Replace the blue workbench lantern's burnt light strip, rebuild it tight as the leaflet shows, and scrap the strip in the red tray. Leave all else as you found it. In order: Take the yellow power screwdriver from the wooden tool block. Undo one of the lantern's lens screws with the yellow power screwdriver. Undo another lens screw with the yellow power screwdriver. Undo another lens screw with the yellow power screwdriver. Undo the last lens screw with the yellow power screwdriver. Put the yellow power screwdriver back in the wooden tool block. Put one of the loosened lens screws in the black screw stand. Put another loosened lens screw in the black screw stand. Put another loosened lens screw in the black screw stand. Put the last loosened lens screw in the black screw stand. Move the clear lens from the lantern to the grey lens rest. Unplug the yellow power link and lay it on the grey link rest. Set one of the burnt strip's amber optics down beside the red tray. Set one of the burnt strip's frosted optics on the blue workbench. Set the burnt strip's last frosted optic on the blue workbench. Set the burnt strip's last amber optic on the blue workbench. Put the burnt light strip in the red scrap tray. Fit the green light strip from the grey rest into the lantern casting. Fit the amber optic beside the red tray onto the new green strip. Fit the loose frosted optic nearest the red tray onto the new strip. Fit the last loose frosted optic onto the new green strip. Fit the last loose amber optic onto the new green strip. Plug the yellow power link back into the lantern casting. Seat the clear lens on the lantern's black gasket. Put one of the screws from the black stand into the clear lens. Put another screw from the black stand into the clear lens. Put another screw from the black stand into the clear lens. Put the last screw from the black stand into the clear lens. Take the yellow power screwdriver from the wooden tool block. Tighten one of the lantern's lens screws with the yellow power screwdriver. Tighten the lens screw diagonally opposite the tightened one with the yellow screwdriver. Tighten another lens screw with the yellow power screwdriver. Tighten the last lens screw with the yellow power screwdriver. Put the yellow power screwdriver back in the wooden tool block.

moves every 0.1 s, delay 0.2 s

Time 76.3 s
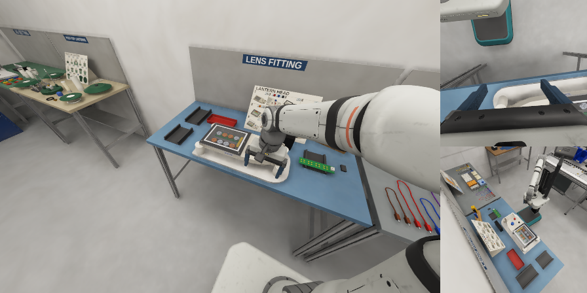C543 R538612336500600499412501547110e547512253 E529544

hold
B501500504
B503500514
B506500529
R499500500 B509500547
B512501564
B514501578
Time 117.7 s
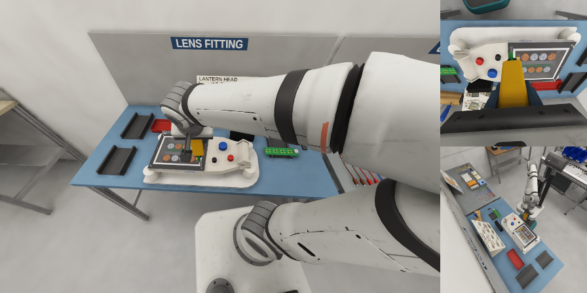C550 R479594337499591541400501497042e549512257 E492551

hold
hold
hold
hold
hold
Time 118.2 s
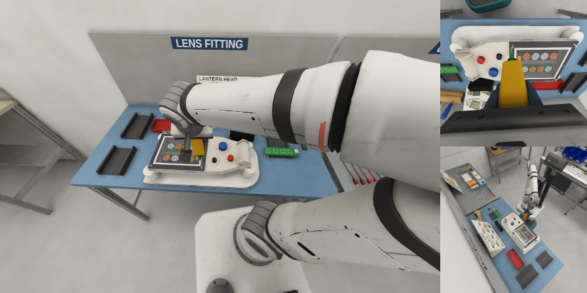C550 R479594337499590543400500496042e549512256 E492551

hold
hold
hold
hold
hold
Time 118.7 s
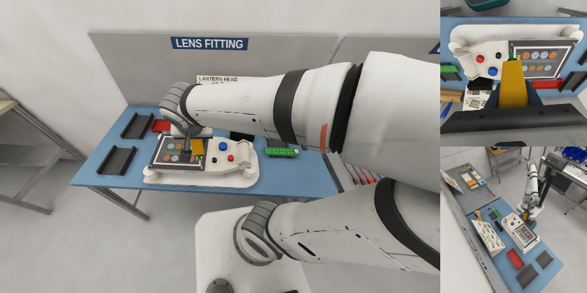C550 R478593337497591542400498496042e550512256 E492551

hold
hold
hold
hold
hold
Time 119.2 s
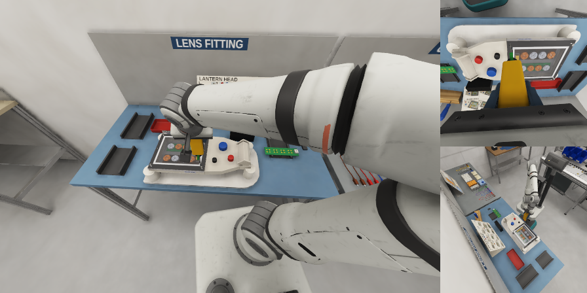C550 R479594336497591541400498496042e549512256 E492551

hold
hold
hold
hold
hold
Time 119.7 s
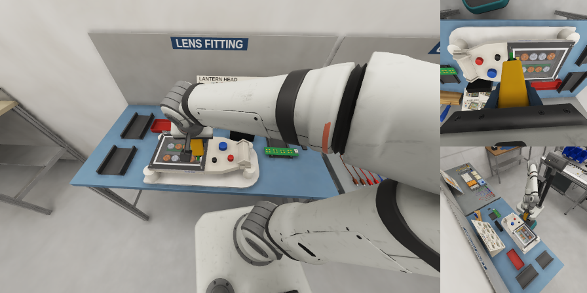C550 R479594336499591540400500497042e549512257 E492551

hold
R502505501
R500496503
R501485501
R506473503
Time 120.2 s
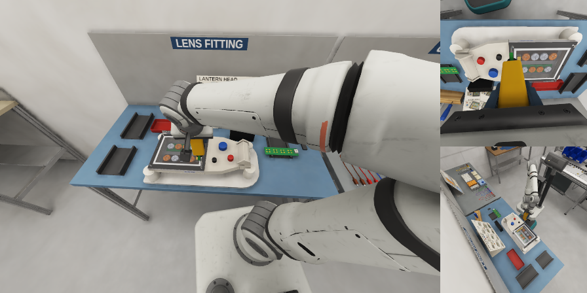C550 R479593336499591541400501496042e549512256 E492551

R519468512500501500500
R532467522500503500500
R541466528500504500500
R544465530501504499500
R546470532501504499500
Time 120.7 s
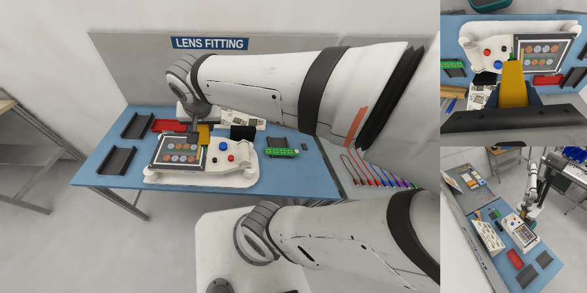C550 R489579343499592539400499499042e549514248 E492551

R548477533501504499500
R551487535501505499500
R552495536500505499500
R552504536500505499500
R551510536501504499500
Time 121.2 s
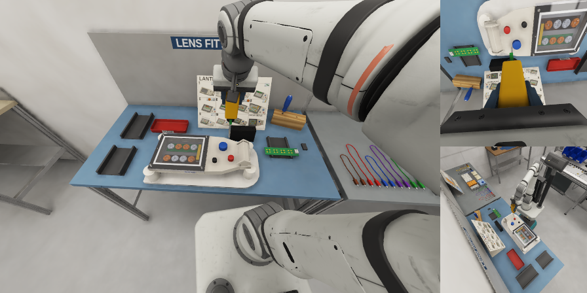C550 R514568360502592539400499506042e536512248 E492551

R551513536501504499500
R552513535500505499500
R552514535500505500500
R551514535500505500500
R551514536501505499500
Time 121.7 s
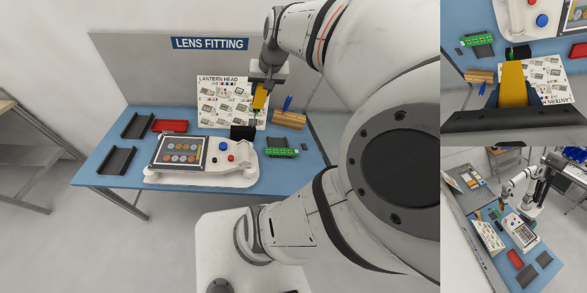C550 R541573379505592539401500514042e530510265 E492551

R551514536501504499500
R551514536500504499500
R551514535500505499500
R551514535500505499500
R551513535501504500500
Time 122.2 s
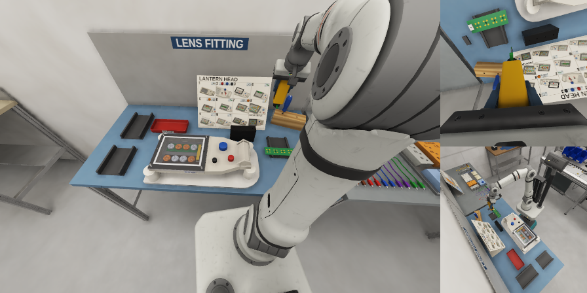C550 R568581397508592538402500521042e537511289 E492551

R551513536501504500500
R551514536500505499500
R551514536500505499500
R551514535500504500500
R550514535501504500500
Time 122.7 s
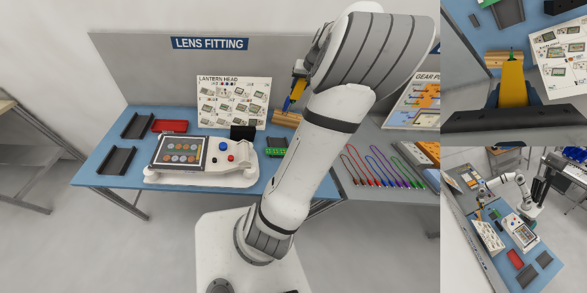C550 R595589416511592537404500529042e551521312 E492551

R546515533501504499500
R532519523501503499500
R517521512
R506513504
hold
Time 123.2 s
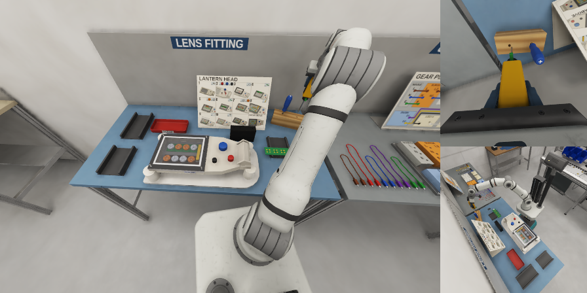C550 R617598431514592537406500535042e563534328 E492551

R499499500
hold
hold
hold
R499504499
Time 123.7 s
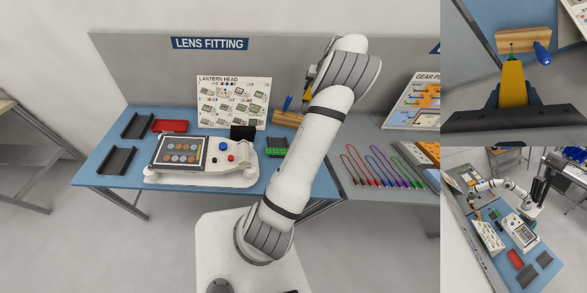C550 R618600432514592537406500535042e564535329 E492551

R499509498499501500500
R500512498
R500512499
R500514499
R500517499
R500523500
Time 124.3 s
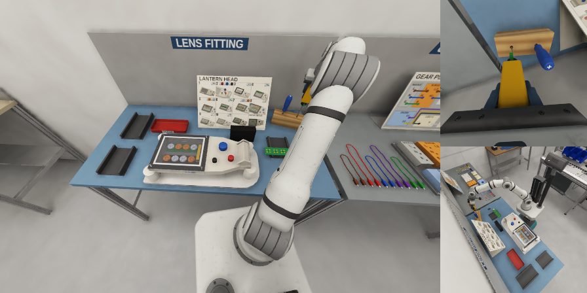C550 R618606431514592537407500536042e564535329 E492551

R500526500
R500525500
R500519500
R500511499
hold
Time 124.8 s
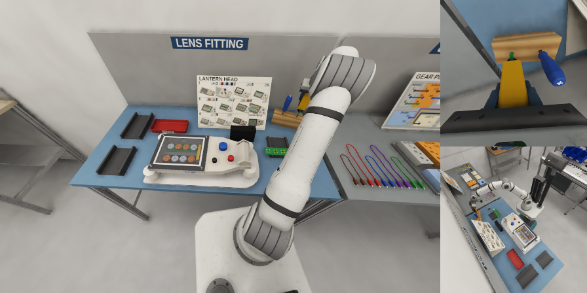C550 R618619431514592536407500536042e565538332 E492551

hold
hold
R500501500500500500514
hold
hold
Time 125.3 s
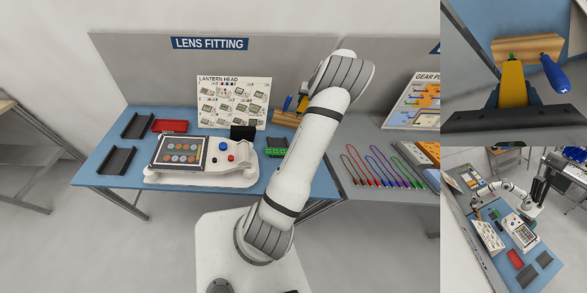C550 R618620431514592537407500536042e565538332 E492551

hold
R499498499
R498491497
R497483493
R496474489
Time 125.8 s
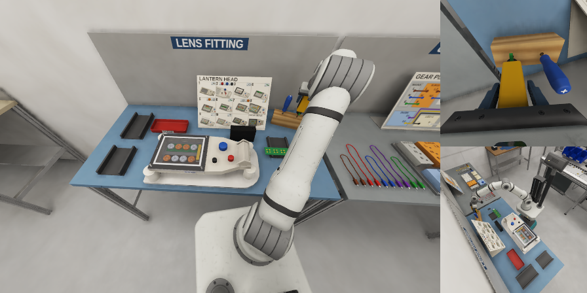C550 R617619431514592537407500536056e565537331 E492551

R496468486
R495464486
R494465486
R495471488
R497480491
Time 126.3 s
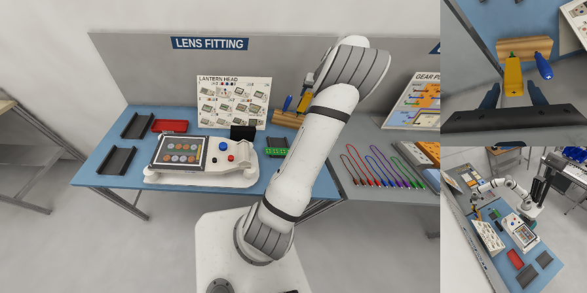C550 R615603424514592537407500536056e561530323 E492551

R499490496
hold
hold
R500500500
R498500499500499500460
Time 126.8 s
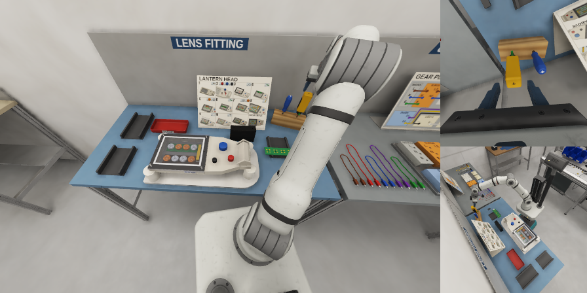C550 R614598422514592537407500536056e560528320 E492551

R489502496499497500500
R477505493498495500500
R461507488497491499500
R450510484496488499500
R443511482495487499500
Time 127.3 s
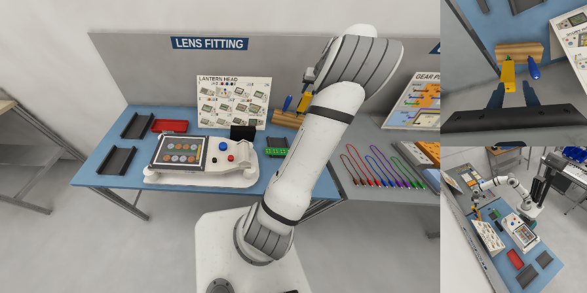C550 R605600419512593535404501529027e555524317 E492551

R442512482494487499500
R441513482494486500500
R441513482494486500500
R441512481494486499500
R442512481495486499500
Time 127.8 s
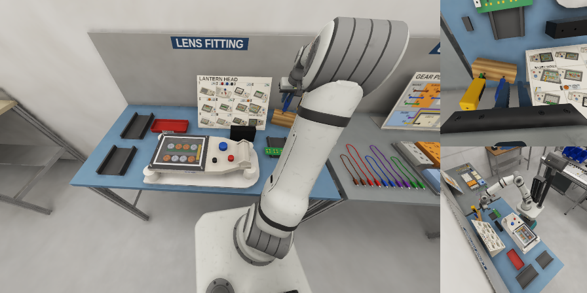C550 R574606410506596528400505504016e543518309 E492551

R442512481495486500500
R442512481494487500500
R441512482494487500500
R441512482494486499500
R442512481494486499500
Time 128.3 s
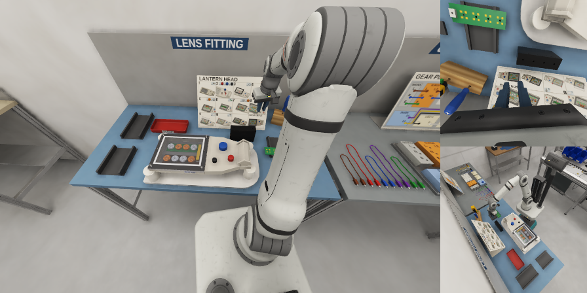C550 R543612400502598520402506479016e534515303 E492551

R442512481495486500500
R442512481495486500500
R442512481494486500500
R442512482494486500500
R442513482494486500500
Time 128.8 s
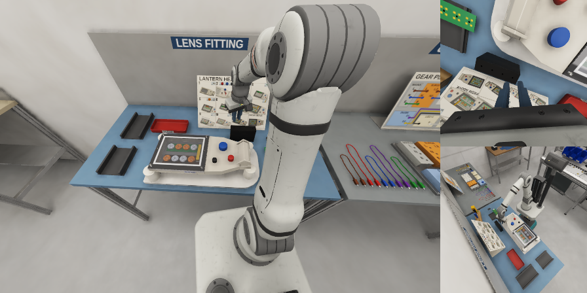C550 R513619389500599510411505454016e526515303 E492551

R443512482495487500500
R446512483495488500500
R458513487496490500500
R473514492497493500500
R487509497
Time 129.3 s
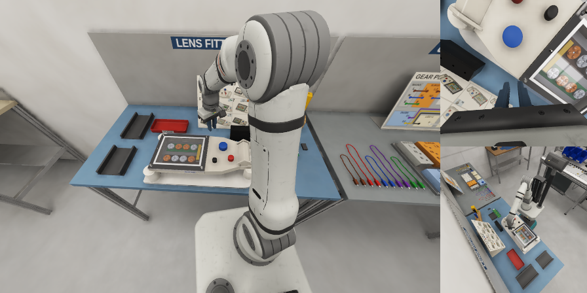C550 R485626380500600501424501435016e516517306 E492551

hold
R500500500
hold
R500501500
R499507500
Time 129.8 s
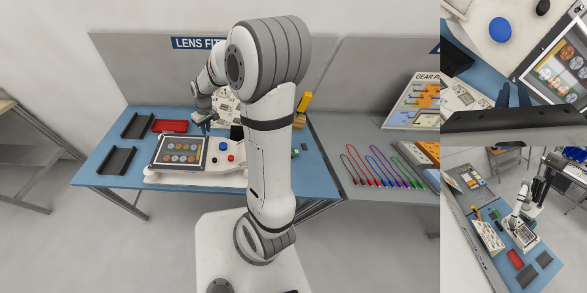C550 R482628380500600500426500433016e514518308 E492551

R499514499
R500516499
R500513499
R500507500
hold
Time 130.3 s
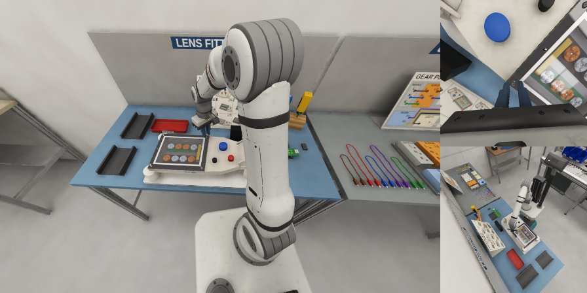C550 R481634379500600500426500433016e513520310 E492551

hold
hold
R500500500500500500484
hold
hold
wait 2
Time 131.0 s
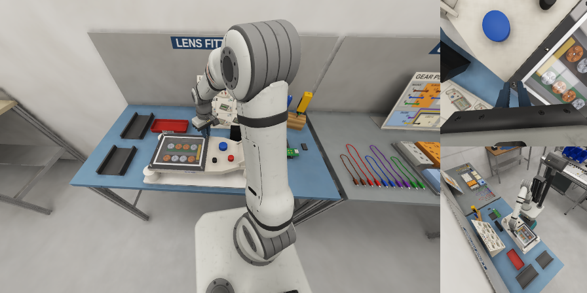C550 R481635379500600500426500433008e513520311 E492551

hold
R500496500
R500491500
R502485500
R506481501
R519483506
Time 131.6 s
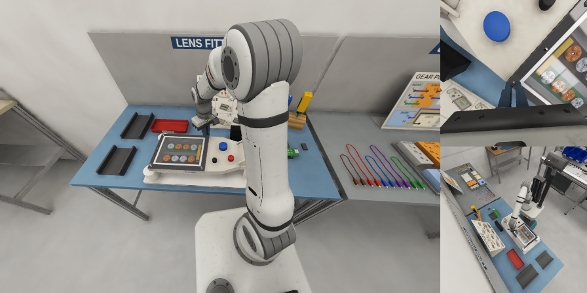C550 R481632379500600500426500433008e513519309 E492551

R538492513
R552499519
R557502521
R558502521
R558501521
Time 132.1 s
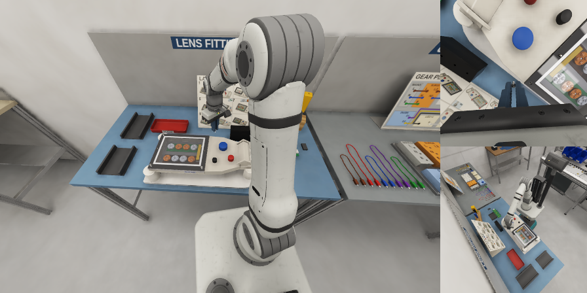C550 R498627385499600500426499433008e521518310 E492551

R558501521
R557502520
R548505517
R534510512
R518510507
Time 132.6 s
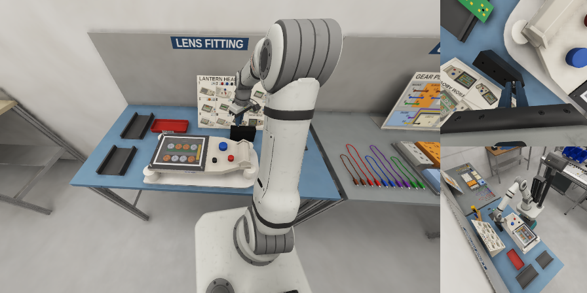C550 R528628396499600499426499433008e531521317 E492551

R507505502
hold
hold
R500500500
R499503500
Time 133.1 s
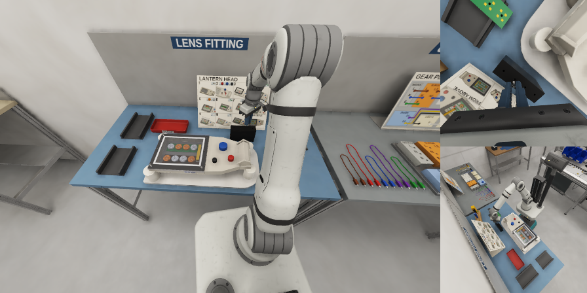C550 R535631399500600500426500433008e533522320 E492551

R498508499
R498510498
R499509499
R500506500
hold
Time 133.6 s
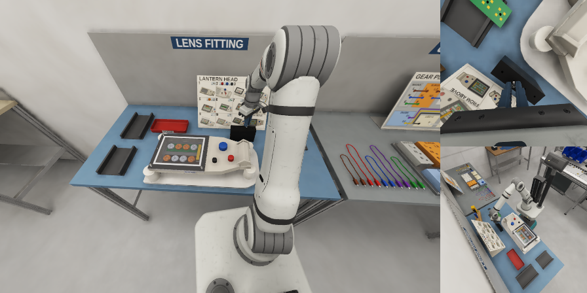C550 R535634398500600500426500433008e532523321 E492551

R500500500
hold
hold
R500503500
R500505500
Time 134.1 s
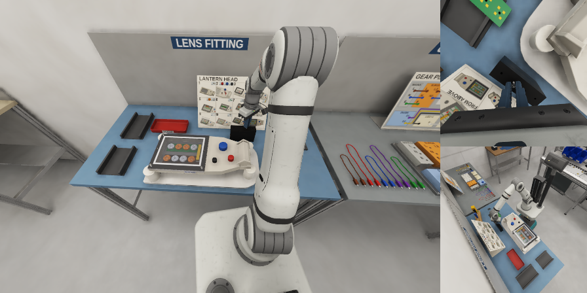C550 R535635398500600500426499433008e532523321 E492551

R500504500
hold
hold
R500500500500500500514
R500500500500500500508
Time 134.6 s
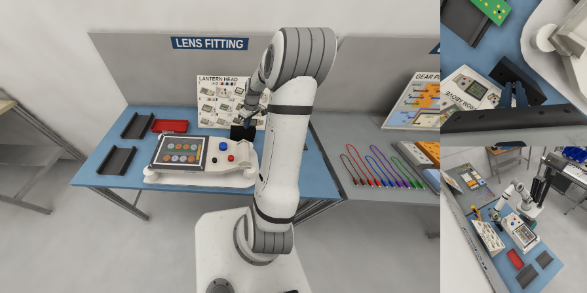C550 R535637398500600500426500433008e532524322 E492551

hold
hold
R500498500
R499489499
R496480497500501500500
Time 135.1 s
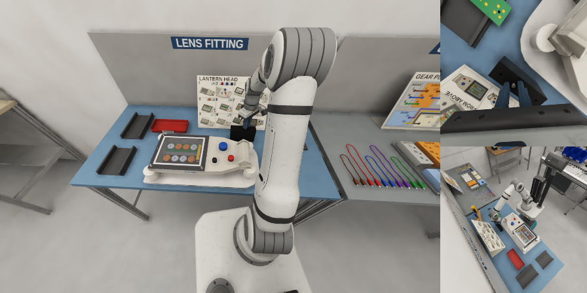C550 R535637398500600500426499433016e532524322 E492551

R482476489501504500500
R467476479500508500500
R457476472500510500500
R454477470500511500500
R454480467499512500500
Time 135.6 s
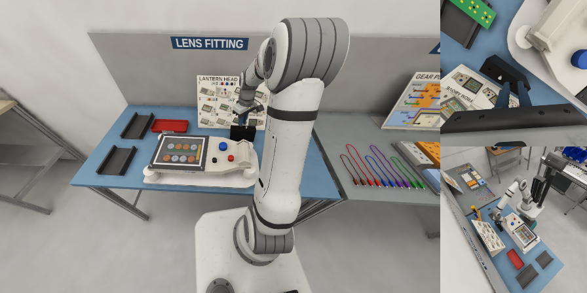C550 R523625391500600501420500441016e528518310 E492551

R454483464499513501500
R456487460499513501500
R458491456499513501500
R461496454499514501500
R464500452500514501500
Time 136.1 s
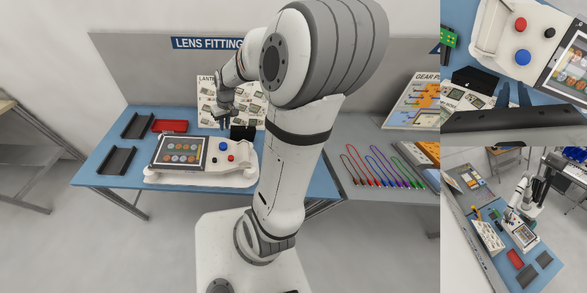C550 R499617371500600500408500460016e524512293 E492551

R468506449500514501500
R471512447499514501500
R476517448499514501500
R480520451499514500500
R486521462499511500500
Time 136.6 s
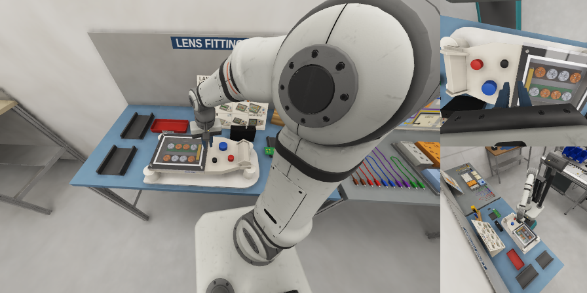C550 R483621345500600501401500485016e526510279 E492551

R491519475499507501500
R496512489
R499504496
hold
hold
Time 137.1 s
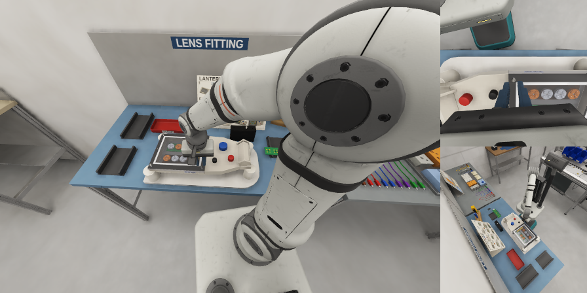C550 R479628333500600500400500496016e525510277 E492551

R500508500
R500515500
R499516501
R500512501
R500507500
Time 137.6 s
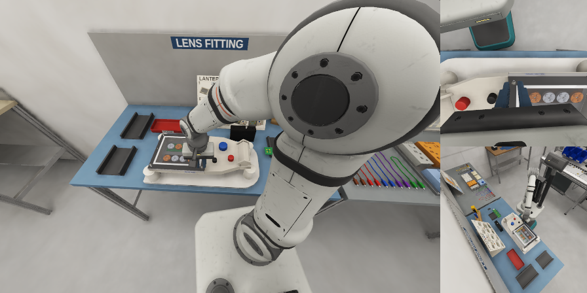C550 R479633333500600500400500496016e523510280 E492551

hold
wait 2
R501500499500500500484
hold
R500500500
hold
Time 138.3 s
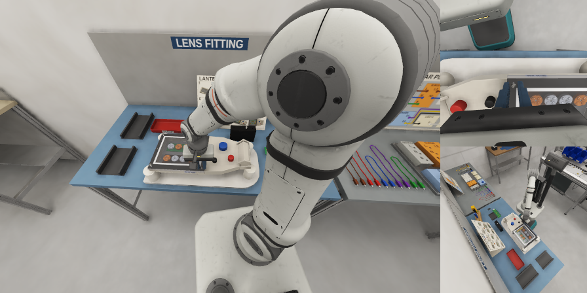C550 R479635333500600500400500496016e522510281 E492551

hold
hold
R500497500
R500491500
R501484501
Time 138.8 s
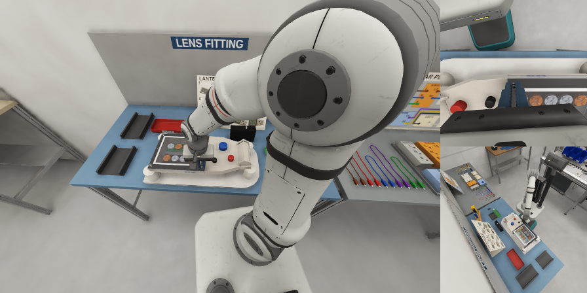C550 R479634333500600500400500496008e522510281 E492551

R503477503
R510469510
R521463521
R531464530
R537470537
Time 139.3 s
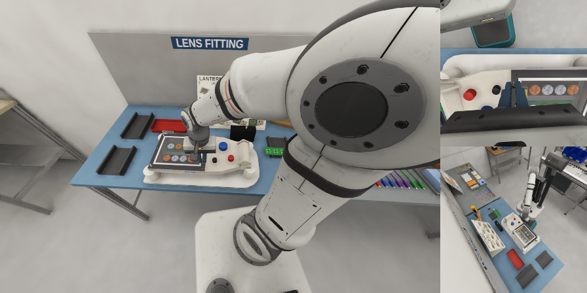C550 R483621338499600500400499496008e529510274 E492551

R540483541
R543498543
R544509544
R544514545
R544516544
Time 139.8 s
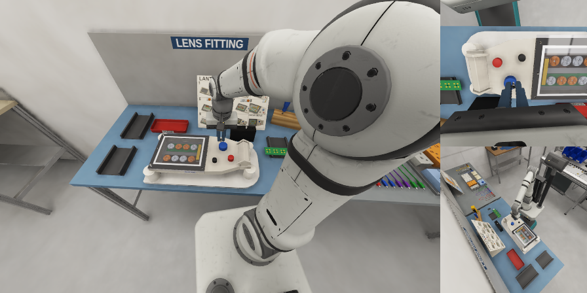C550 R504614359499600499400499496008e528510280 E492551

R544517544
R544517544
R543516544
R543516544
R543516543501500499500
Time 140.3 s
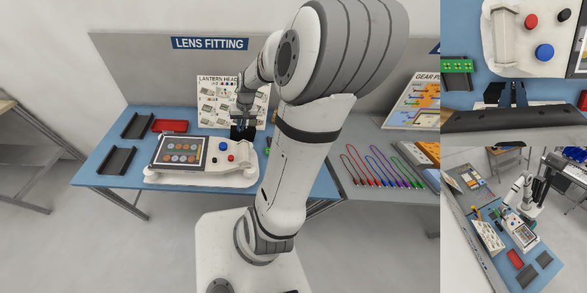C550 R527622381499600499400499496008e530514302 E492551

R537517536
R525519525
R513516514
R505508506
hold
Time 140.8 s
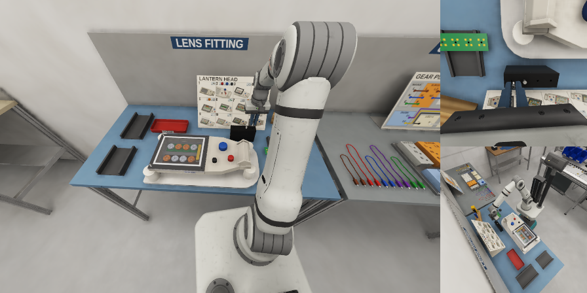C550 R543631397499600500400499496008e536522318 E492551

hold
hold
R500506500
R500511500
R501511500
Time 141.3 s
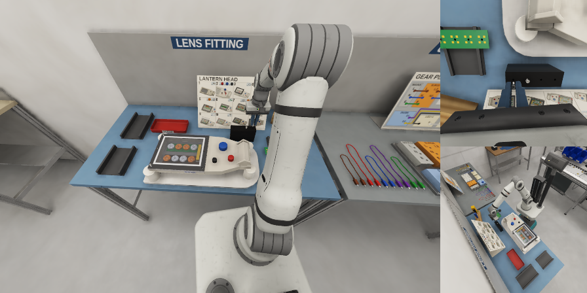C550 R543632397500600500400500496008e536522319 E492551

R501508500
hold
hold
hold
R500502500
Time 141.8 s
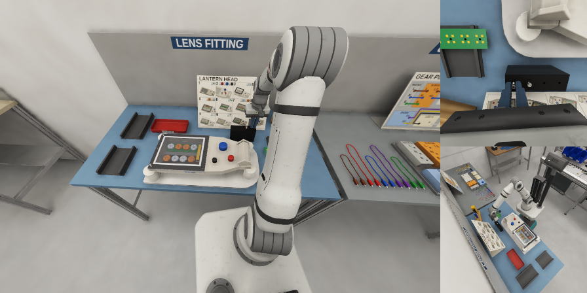C550 R544636397500600500400500496008e536523321 E492551

R500505500
hold
hold
R500500500
hold
R500500500500500500514
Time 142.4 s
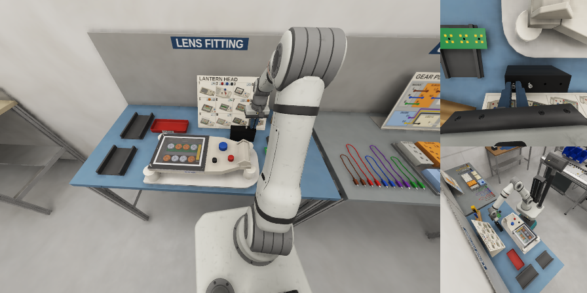C550 R543637398500600500400500496008e536524322 E492551

R500500500500500499508
hold
R499500500500500500500
R500498499
R499489499
R495481499500499500500
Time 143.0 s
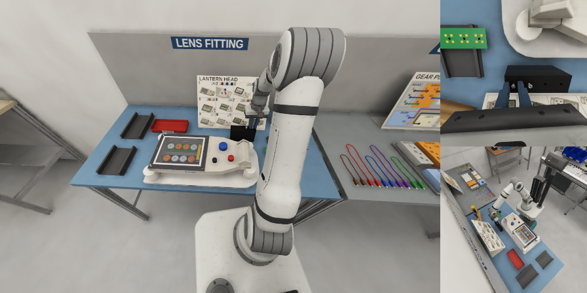C550 R543637398500600500400500496016e536524322 E492551

R477479497500496500500
R458482494500493500500
R445485493500491500500
R442488492500490500500
R440492492500490501500
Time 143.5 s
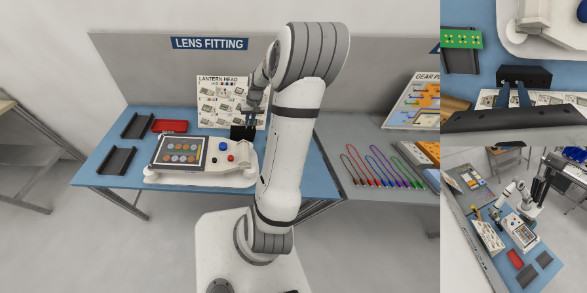C550 R531628396500600500401500489016e530520315 E492551

R439496492500490501500
R439498492500490500500
R439500492500489500500
R439500492499489501500
R439501492499490501500
